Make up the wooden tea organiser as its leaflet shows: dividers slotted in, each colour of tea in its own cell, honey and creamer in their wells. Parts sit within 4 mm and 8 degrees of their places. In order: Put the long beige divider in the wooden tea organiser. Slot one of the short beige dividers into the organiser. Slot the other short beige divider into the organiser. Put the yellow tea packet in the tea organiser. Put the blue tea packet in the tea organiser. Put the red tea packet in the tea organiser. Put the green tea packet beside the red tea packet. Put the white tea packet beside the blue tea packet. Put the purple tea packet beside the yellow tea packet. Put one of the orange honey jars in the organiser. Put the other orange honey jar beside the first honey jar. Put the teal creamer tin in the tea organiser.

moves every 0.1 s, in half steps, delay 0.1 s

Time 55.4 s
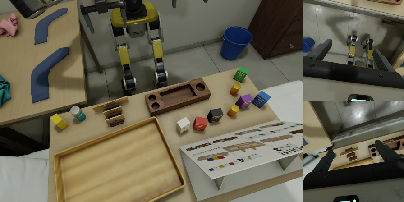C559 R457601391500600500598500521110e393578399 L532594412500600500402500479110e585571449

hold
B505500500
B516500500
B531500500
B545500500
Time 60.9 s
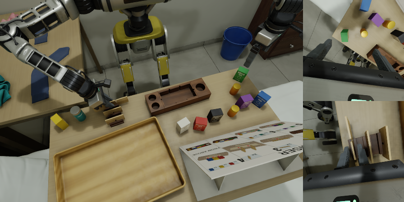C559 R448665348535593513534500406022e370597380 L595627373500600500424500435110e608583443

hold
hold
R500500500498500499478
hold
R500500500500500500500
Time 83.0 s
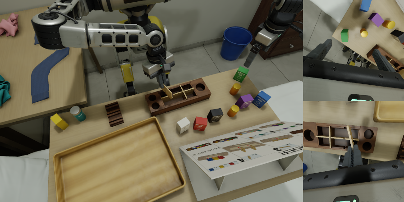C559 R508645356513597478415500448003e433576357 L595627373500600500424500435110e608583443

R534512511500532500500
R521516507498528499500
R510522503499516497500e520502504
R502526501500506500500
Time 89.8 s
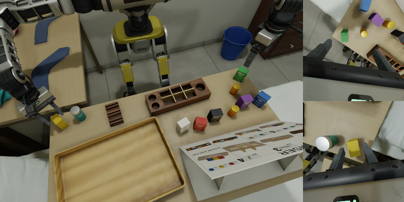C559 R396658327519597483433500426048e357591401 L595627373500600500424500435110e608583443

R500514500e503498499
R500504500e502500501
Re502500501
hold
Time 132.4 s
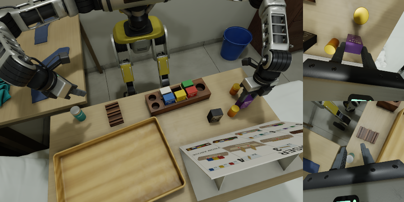C559 R430626340525590534581500441037e373585378 L592658346500600500597500525042e600590417

L497458501
L482436503
L467426506502498501500
L445428510
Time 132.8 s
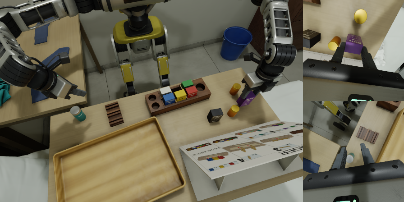C559 R430626340525590534581500441037e373585378 L590648347500600500597500526042e601586418

L426436515500498500500e497468503
L414450519500498500500
L407460521
L404470520502498501500
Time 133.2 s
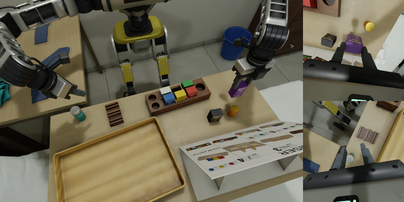C559 R430626340525590535581500441037e373585378 L574635350500600500596500527042e599580417

L402478520
L400484519500498500500
L399490521499498502500e476482469
L399498521499498502500e473484466
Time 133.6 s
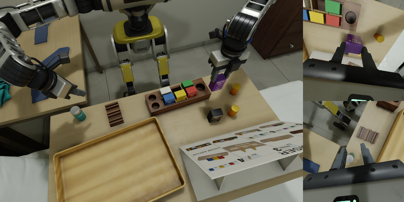C559 R430626340525591535581500441037e373585378 L552631354501600500596499529042e595576411

L401504522e466486460
L399512521502498501500
L404520520502496501500
L421534517
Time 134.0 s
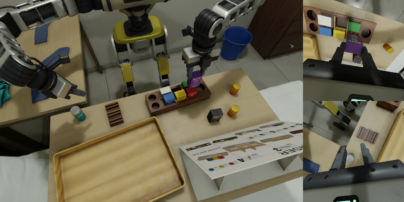C559 R430626340525591534581500441037e373584378 L531632359500600501595499530042e587574401

L444544512499498502500
L469542507
L489534501
L500518500
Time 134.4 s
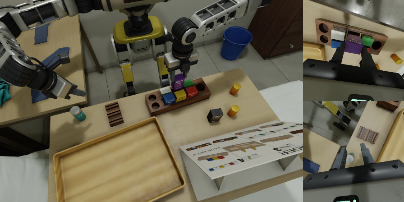C559 R430626340525591534581500441037e373584378 L520641361500600500595500532042e583578397

hold
hold
L500500500
hold
L501506498
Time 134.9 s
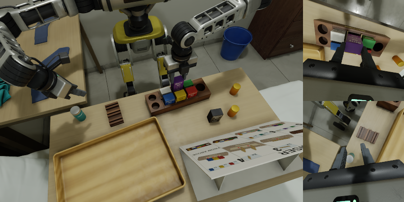C559 R430626340525590534581500441037e373584378 L521642361500600500595500532042e583578397

L501512498
L501520498
L500526500
L500536500
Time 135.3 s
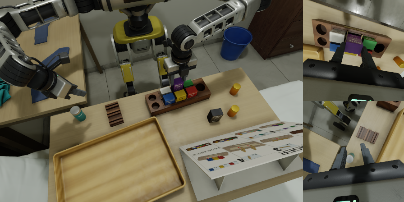C559 R430626340525591534581500441037e373584378 L521646361500600500595500532042e583580396

L500542500
L500532500
L500518500
L500508500
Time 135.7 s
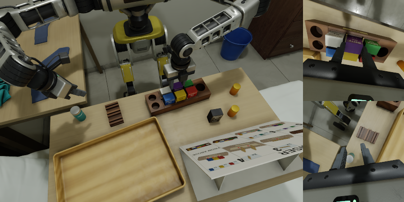C559 R430626340525591534581500441037e373584378 L521653361500600500595500532042e582583395

hold
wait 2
L500500500502500501514
L500500500502500501509
hold
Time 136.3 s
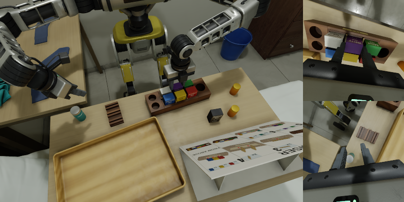C559 R430626340525591534581500441037e373584378 L521653361499600501595500532056e582584395

hold
hold
hold
hold
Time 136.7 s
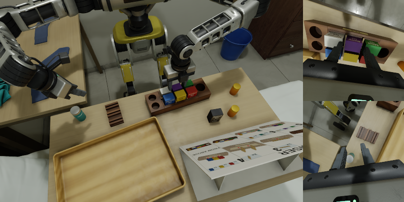C559 R430626340525590534581500441037e373584378 L521653361499600501595500532051e582584395

hold
L506494500498500499500
L519482500496500499500
L542476500496500499500e525482527
L568480502494500498500e541484544
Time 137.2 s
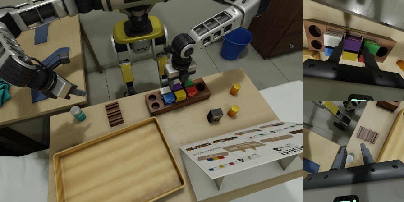C559 R430626340525590535581500441037e373584378 L524651361500600499595500532051e586582398

L589486503492500498500
L599490504492500498500
L601494504495500496500
L601498504495500496500
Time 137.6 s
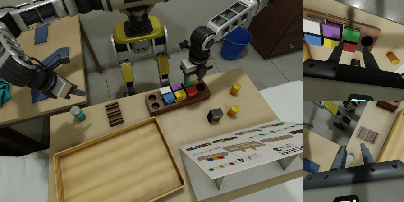C559 R430626340525590535581500441037e373585378 L543648361501600494595500532051e597582413

L602500502494500498500
L604502503494500498500
L604506503495500496500
L602510502493500496500e522506563
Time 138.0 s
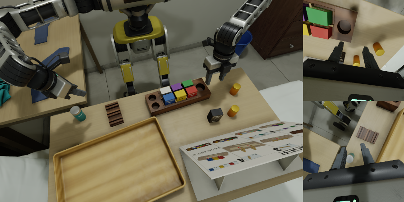C559 R430626340525590534581500441037e373585378 L565648362503599490595501531051e605585428

L596514503492500498500
L585516503492500498500
L565518501
L540520500497500497500
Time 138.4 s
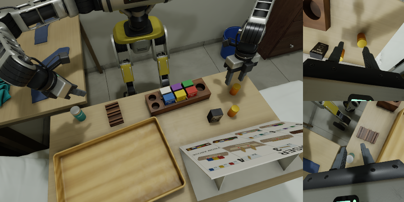C559 R430626340525590535581500441037e373585378 L584651363504599485595500531051e608587438

L519516500
hold
L502502501
hold
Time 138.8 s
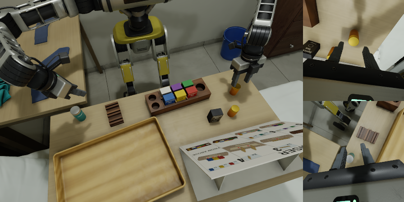C559 R430626340525590534581500441037e373585378 L588654363506599484595500531051e608588439

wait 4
L497500501
hold
hold
hold
L500516500
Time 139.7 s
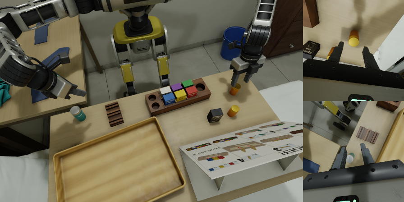C559 R430626340525590534581500441037e373585378 L588654363506599484595500531051e608588439

L500532500
L500540500
L498538499498500499500
L497526501
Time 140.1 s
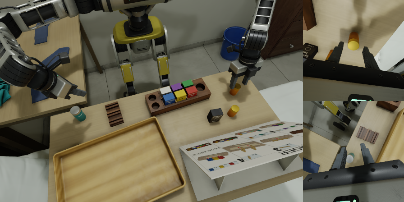C559 R430626340525591534581500441037e373585378 L588661363506599484595500531051e608590438

L500512500
hold
hold
L498500499500500500460
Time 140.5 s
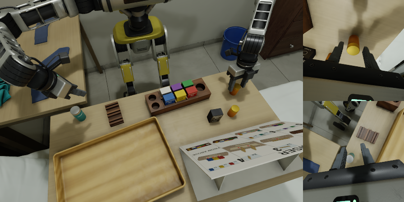C559 R430626340525591534581500441037e373585378 L588663363506598483595500531051e608590438

L498500499500500500460
L500500500500500500460
L500500500500500500490
L500500500500500500490
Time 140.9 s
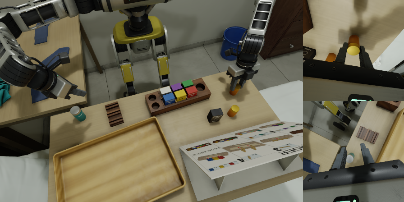C559 R430626340525590534581500441037e373585378 L588663363506598483595500531031e608590438

L500500500500500500490
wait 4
L498480499500502500500
L492456500500506500500
L468438496500516500500
L443434495500526500500
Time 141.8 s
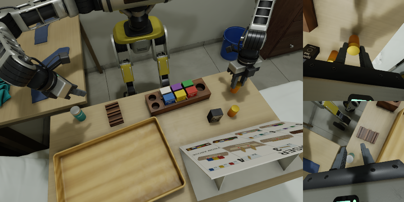C559 R430626340525591534581500441037e373585378 L585655363505598483597500526031e608589438

L417440491500532500500e491474468
L401452488502532501500e486470452
L393464488502532501500e481472442
L391472487500532500500
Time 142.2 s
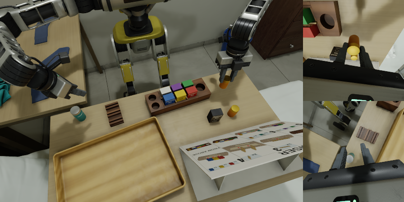C559 R430626340525591534581500441037e373585378 L565645360501599483600500503031e605583429

L389476486499530502500
L388482488499530502500
L387488488500530500500
L387490488500530500500e450480426
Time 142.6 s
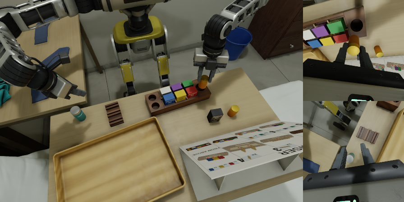C559 R430626340525591534581500441037e373585378 L541641358497598483598499480031e597579413

L387492488499530502500e443482428
L387494488499530502500e436486430
L387498488500532500500
L388502488500534500500
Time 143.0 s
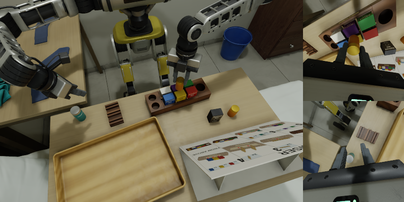C559 R430626340525591534581500441037e373585378 L516640355493599484591500458031e583576398

L390506489499534502500
L399514489499534502500
L425528491499530502500
L459540496500522500500
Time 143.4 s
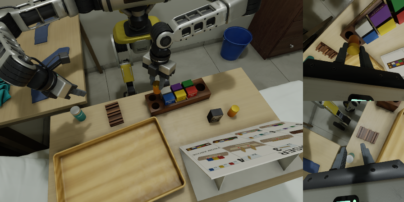C559 R430626340525591534581500441037e373585378 L495643353489599487578500437031e568579387

L486540498
L496532499
L500520500
hold
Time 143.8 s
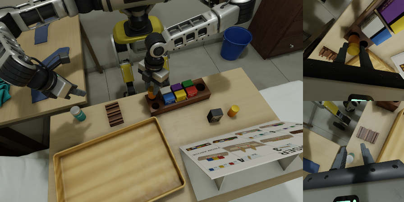C559 R430626340525591534581500441037e373585378 L493650353489599487575500434031e566583385

hold
L502500501500502500500
hold
hold
L499504502
